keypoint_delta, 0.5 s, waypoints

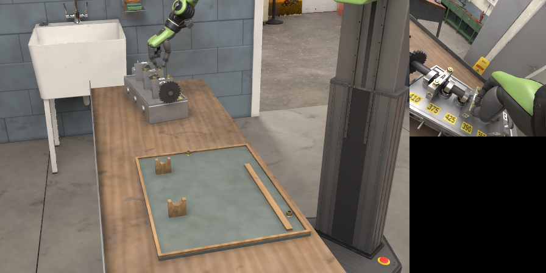R -179 540 1784, -1 100 3, -94 0 -35, 2, tips 16 33 124, 16 57 124, 7 45 70, -11 42 62. Base. Camera 1562, -1 43 90, 100 1 0

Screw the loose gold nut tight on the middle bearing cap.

R499502502497501498505501501t489507501i509498501m500500499r500500500 B500500500
